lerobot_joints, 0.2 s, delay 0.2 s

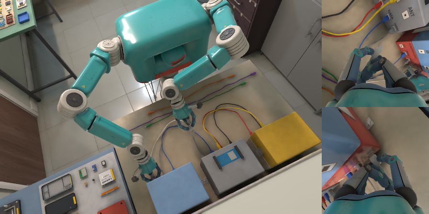R joints 97 62 -116 98 61 -36 -106, 593 -304 36, 56 2 -83, -83 -6 -56, 0, tips 0 24 79, 13 0 122, 0 -5 97, -12 0 122. L joints 116 10 -98 89 79 -77 -60, 456 -62 117, 55 14 -82, 79 20 57, 0, tips 0 -24 80, 13 0 123, 0 5 97, -12 0 123. Torso joints 422. Base. Camera 774 -205 1021, -46 6 -89, 36 92 -13
{"right_j1.pos": 96.9, "right_j2.pos": 61.6, "right_j3.pos": -116.3, "right_j4.pos": 98.1, "right_j5.pos": 60.8, "right_j6.pos": -35.7, "right_j7.pos": -105.6, "right_grip.pos": 0, "right_thumb_x.pos": 0.0, "right_thumb_y.pos": 24.1, "right_thumb_z.pos": 79.5, "right_index_x.pos": 12.9, "right_index_y.pos": 0.0, "right_index_z.pos": 122.2, "right_middle_x.pos": 0.0, "right_middle_y.pos": -5.2, "right_middle_z.pos": 96.8, "right_ring_x.pos": -12.3, "right_ring_y.pos": 0.0, "right_ring_z.pos": 122.3, "left_j1.pos": 115.9, "left_j2.pos": 10.1, "left_j3.pos": -97.9, "left_j4.pos": 89.3, "left_j5.pos": 79.5, "left_j6.pos": -77.5, "left_j7.pos": -60.3, "left_grip.pos": 0, "left_thumb_x.pos": 0.0, "left_thumb_y.pos": -24.0, "left_thumb_z.pos": 79.6, "left_index_x.pos": 12.9, "left_index_y.pos": 0.0, "left_index_z.pos": 122.8, "left_middle_x.pos": 0.0, "left_middle_y.pos": 5.0, "left_middle_z.pos": 97.3, "left_ring_x.pos": -12.4, "left_ring_y.pos": 0.0, "left_ring_z.pos": 122.8, "t1.pos": 422.4, "forward.pos": 0.0, "left.pos": 0.0, "turn_left.pos": 0.0}

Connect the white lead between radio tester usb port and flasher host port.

{"right_j1.pos": 96.7, "right_j2.pos": 62.1, "right_j3.pos": -116.5, "right_j4.pos": 97.0, "right_j5.pos": 62.9, "right_j6.pos": -33.0, "right_j7.pos": -108.9, "right_grip.pos": 0, "right_thumb_x.pos": 0.0, "right_thumb_y.pos": 23.8, "right_thumb_z.pos": 84.7, "right_index_x.pos": -1.9, "right_index_y.pos": 0.0, "right_index_z.pos": 113.6, "right_middle_x.pos": 0.0, "right_middle_y.pos": -12.0, "right_middle_z.pos": 85.2, "right_ring_x.pos": 2.6, "right_ring_y.pos": 0.0, "right_ring_z.pos": 113.7, "left_j1.pos": 115.9, "left_j2.pos": 10.1, "left_j3.pos": -97.9, "left_j4.pos": 89.2, "left_j5.pos": 79.5, "left_j6.pos": -77.4, "left_j7.pos": -60.4, "left_grip.pos": 0, "left_thumb_x.pos": 0.0, "left_thumb_y.pos": -23.8, "left_thumb_z.pos": 84.6, "left_index_x.pos": -1.3, "left_index_y.pos": 0.0, "left_index_z.pos": 115.5, "left_middle_x.pos": 0.0, "left_middle_y.pos": 12.1, "left_middle_z.pos": 85.2, "left_ring_x.pos": 2.7, "left_ring_y.pos": 0.0, "left_ring_z.pos": 114.7, "t1.pos": 422.4, "forward.pos": 0.0, "left.pos": 0.0, "turn_left.pos": 0.0}
